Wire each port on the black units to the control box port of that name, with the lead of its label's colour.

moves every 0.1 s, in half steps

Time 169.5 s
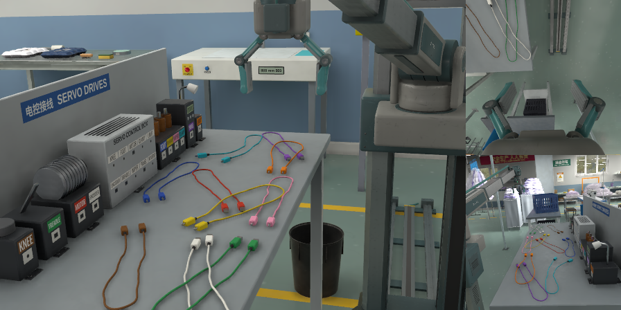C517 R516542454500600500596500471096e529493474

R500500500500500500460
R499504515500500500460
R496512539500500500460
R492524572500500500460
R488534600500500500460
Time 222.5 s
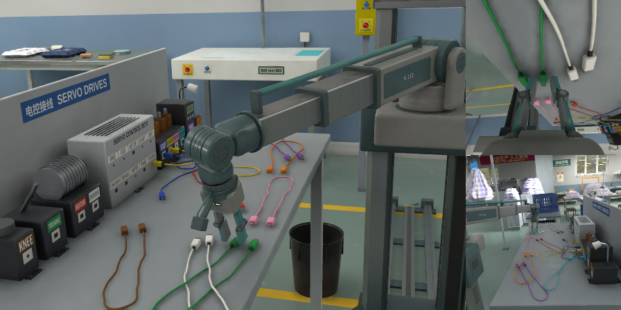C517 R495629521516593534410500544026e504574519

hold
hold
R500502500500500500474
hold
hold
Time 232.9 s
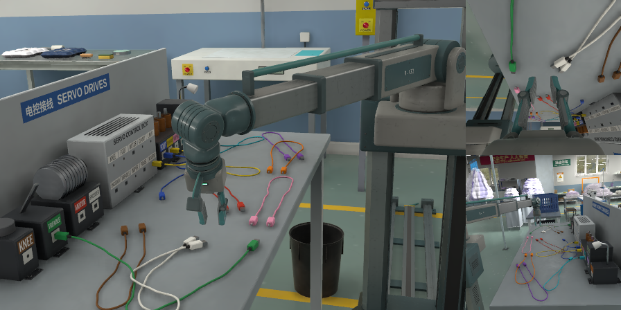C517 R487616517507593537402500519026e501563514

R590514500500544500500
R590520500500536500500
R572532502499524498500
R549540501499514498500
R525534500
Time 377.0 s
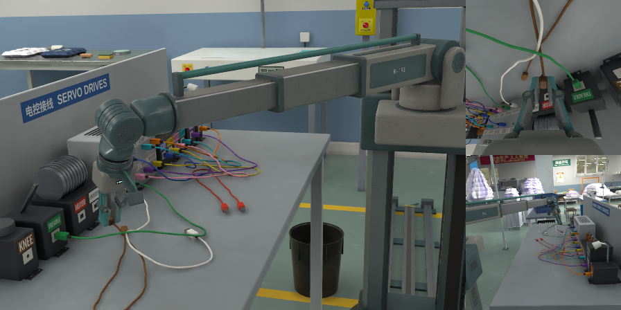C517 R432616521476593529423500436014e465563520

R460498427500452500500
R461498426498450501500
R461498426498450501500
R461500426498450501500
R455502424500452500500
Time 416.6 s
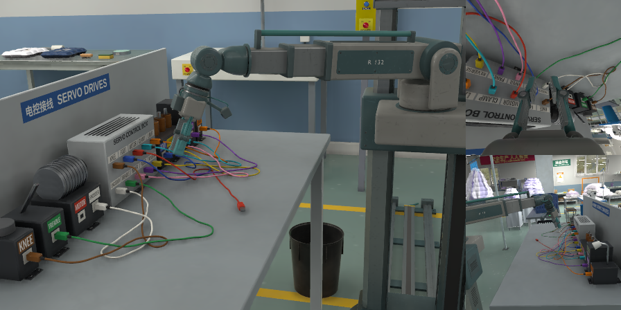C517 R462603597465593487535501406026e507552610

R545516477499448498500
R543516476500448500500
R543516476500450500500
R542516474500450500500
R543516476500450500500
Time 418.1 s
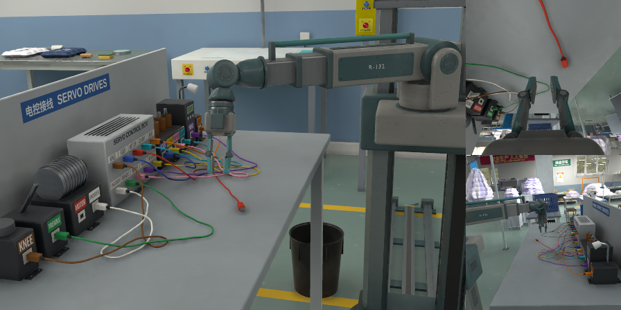C517 R488613581494593463599500484026e516560609

R546522473500450500500
R550528471500456500500
R549534469500460500500
R542542474500472500500
R530546482499482498500
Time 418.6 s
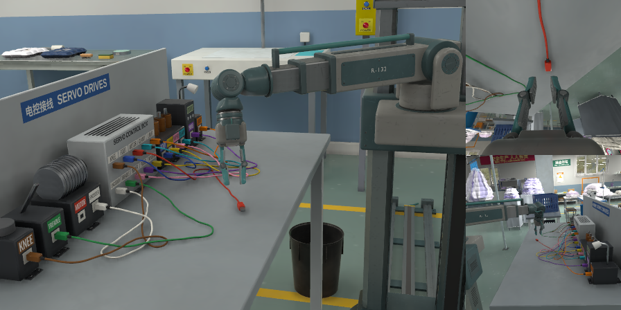C517 R497618575505593463599500514026e518564604

R516536491
R507520496500496500500
R502508499500498500500
hold
R500500500
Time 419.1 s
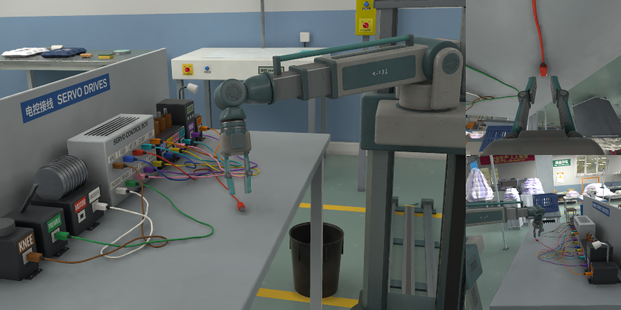C517 R499623574507593463598500519026e519568603

hold
R500510500
R500528500500502500500
R500542500
R502546499
R502536499
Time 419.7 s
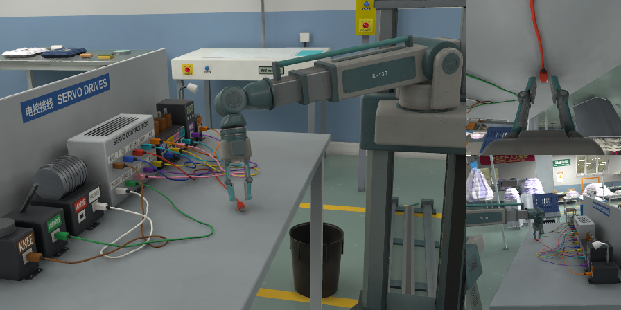C517 R500628574507593463598500518026e519573603

hold
R500508500
hold
R500502500500500500474
hold
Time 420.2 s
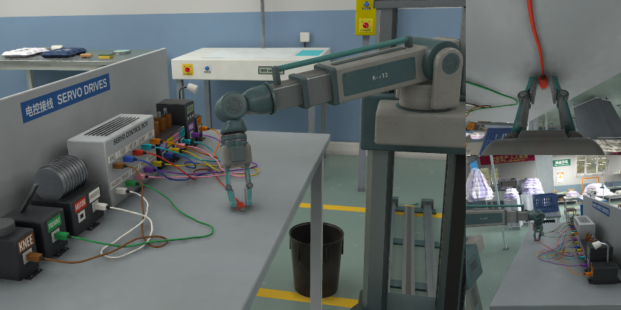C517 R500631574507593463598500518026e519575603

hold
hold
hold
hold
hold
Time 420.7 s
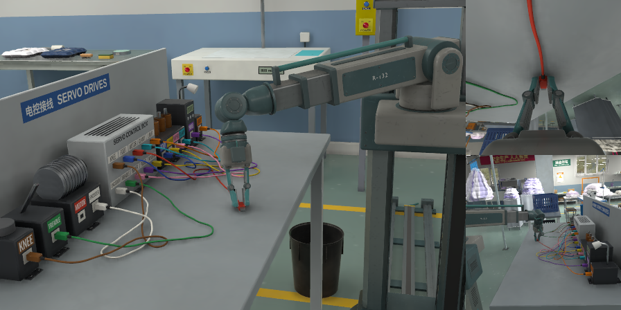C517 R500631574507593463598500518014e519575603

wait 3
R500478500
R496456499500502500500
R480434492500512500500
R462428481500522500500
R447440473500534500500
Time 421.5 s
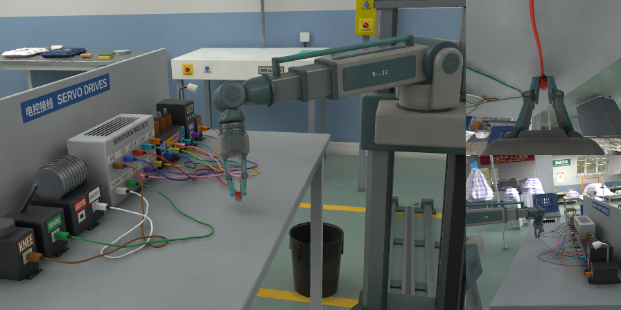C517 R497623573505593463599500513014e518568602

R442458470500542500500
R445474472500546500500
R447486473500548500500
R448492475500550500500
R450496474498550501500
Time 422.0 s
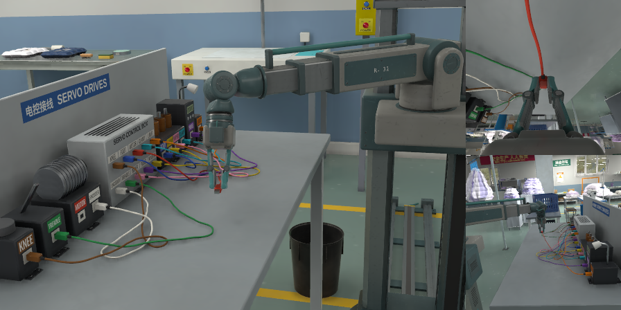C517 R486617568494593464598499482014e513563597

R450496474499550503500
R452498474501548502500
R450498474500548500500
R450498474500550500500
R450498474500550500500
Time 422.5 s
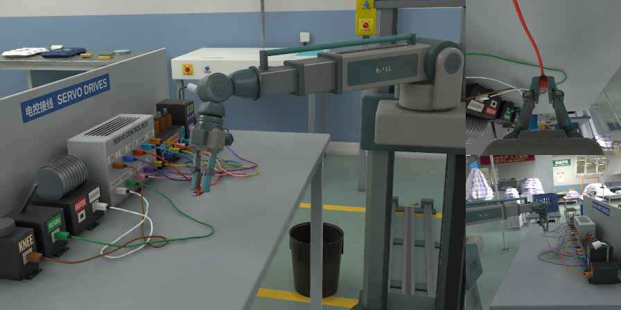C517 R476616563482593468587500450014e510563591

R449498472500550500500
R449498472500548500500
R449498472501548502500
R450496474501548502500
R449496472501550502500
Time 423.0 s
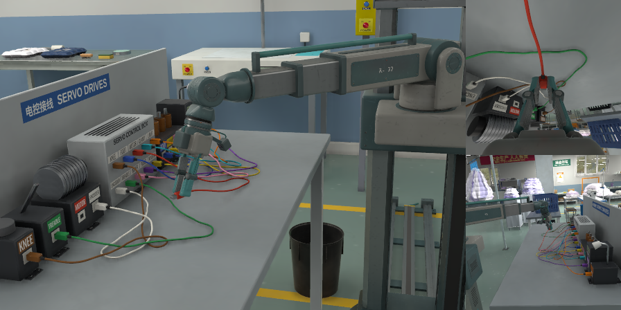C517 R467616558473593475567500426014e505562582

R450498474500550500500
R449498472500550500500
R449498472498548501500
R449498472500548500500
R448500475500548500500
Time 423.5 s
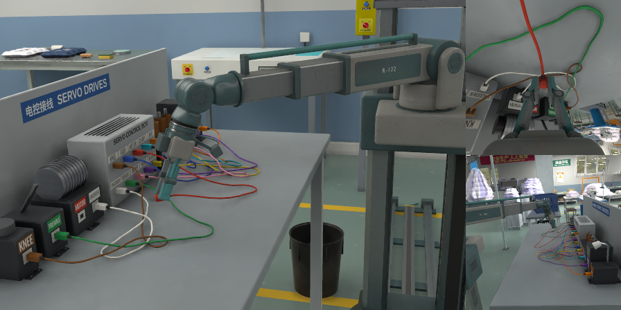C517 R456615552465593487536500407014e497562571

R450500474500550500500
R449502472501550502500
R449502472501550502500
R446502471501550502500
R445504472500548500500
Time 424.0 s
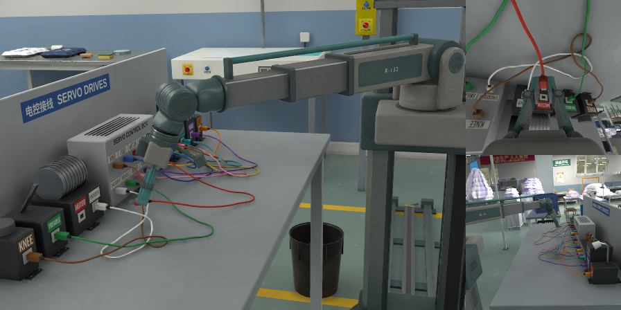C517 R445616547462593500502500400014e488562559

R436508470500548500500
R426514472500546500500
R415524479500536500500
R415530490500524500500
R427534501
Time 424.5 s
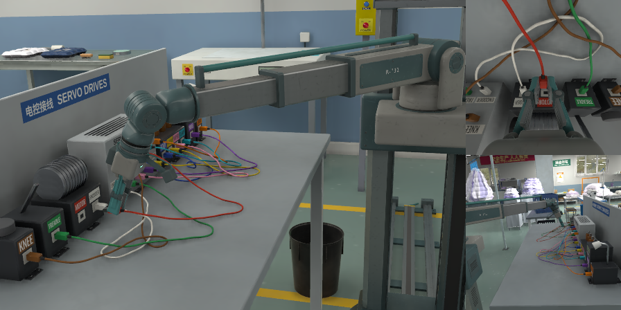C517 R430619542464593510474500404014e472565549

R443532506500506500500
R466522507
R482512504
hold
R498500501
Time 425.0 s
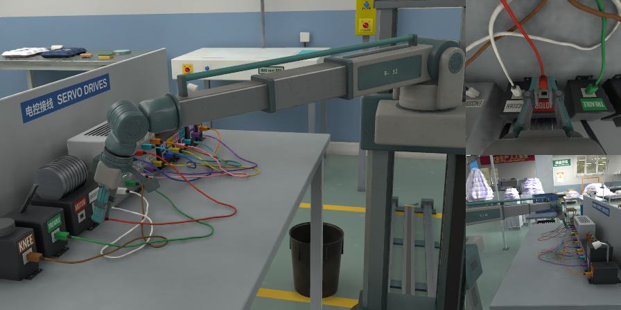C517 R423623543464593511471501404014e465569549

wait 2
R498498501
R492498502
R489498504
R487498504
R486498502
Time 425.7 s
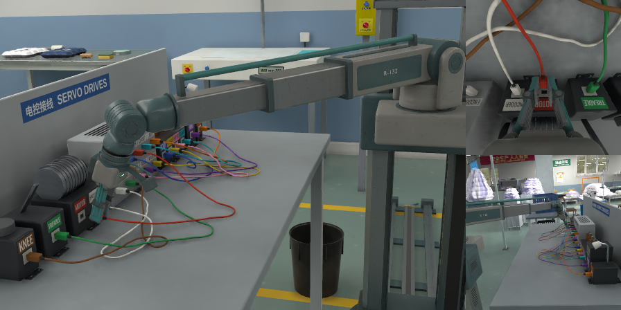C517 R422623543464593511471501404014e464569549

R484498503
R484498503
R485498505
R485498505
R487500504
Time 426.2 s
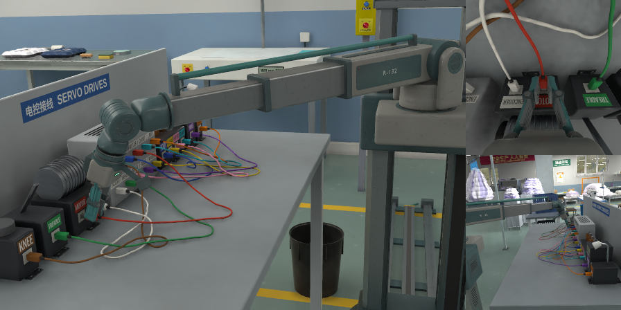C517 R419622544464593511471501404014e461569550

R484500503
R485500505
R483500506
R481500506
R478500505501500504500
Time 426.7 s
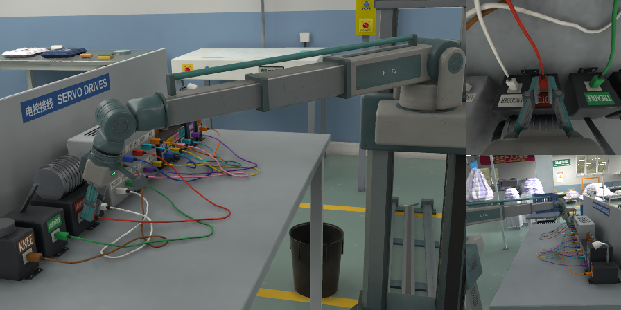C517 R417623545465593511471500404014e458568550

hold
hold
hold
R496500501
R502500499499500503500
hold
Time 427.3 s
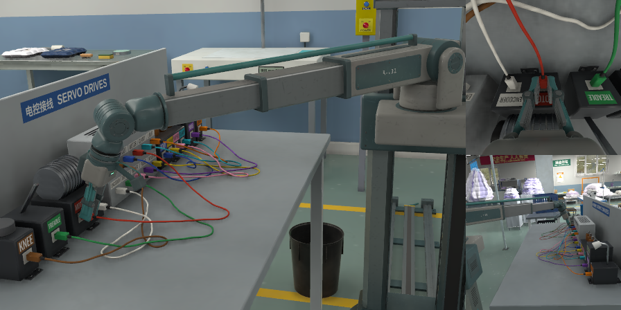C517 R416623545464593511471500404014e458569550

hold
R502500499500500500500
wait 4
R502500499500500500512
hold
hold
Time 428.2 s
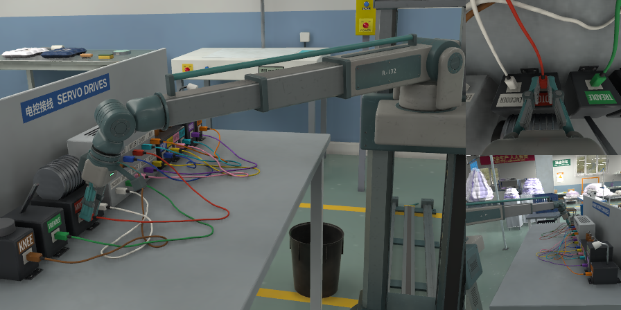C517 R416623545464593511471500404014e459569550

hold
hold
hold
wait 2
R512480498
R525458494
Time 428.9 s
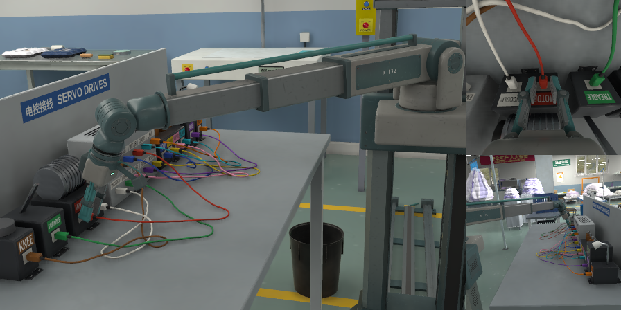C517 R417621545464593511471500404026e459568550

R550434486
R571424479
R590422473
R602424471
R612430468
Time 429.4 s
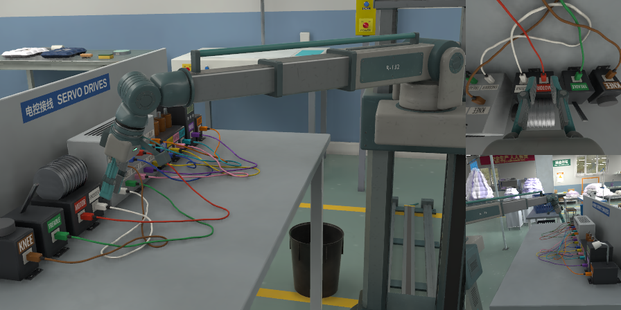C517 R432607540464593511471500404026e472556547

R614434467
R615438467
R615438467
R613440466
R610442469
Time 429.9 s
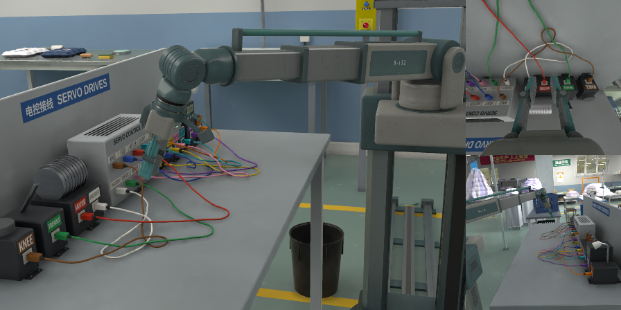C517 R455594533464593511471500404026e494545542

R598448471
R584456475
R567464480
R552474485
R533484491
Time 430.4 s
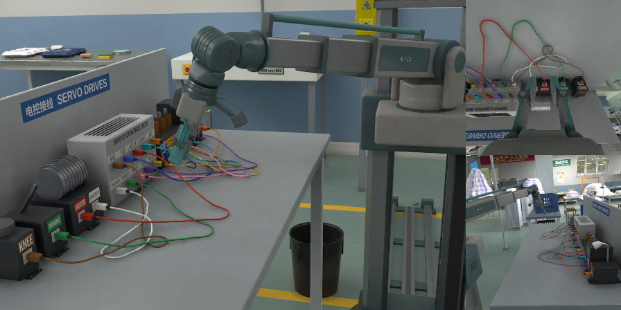C517 R470586528464593511471500404026e509537538

hold
hold
hold
hold
hold
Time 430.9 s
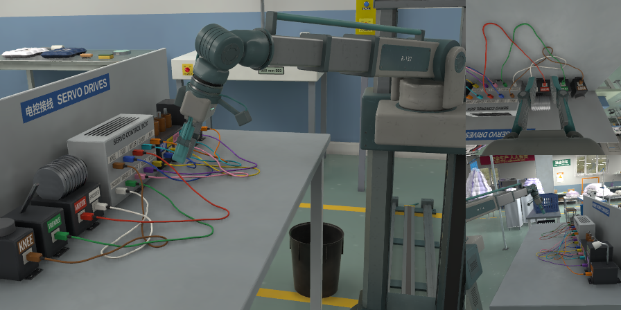C517 R472585528464593511471500404026e511536538

hold
hold
hold
hold
hold
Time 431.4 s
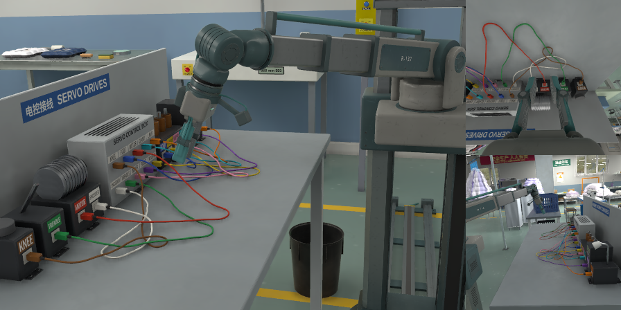C517 R472585528464593511471500404026e511536538

done
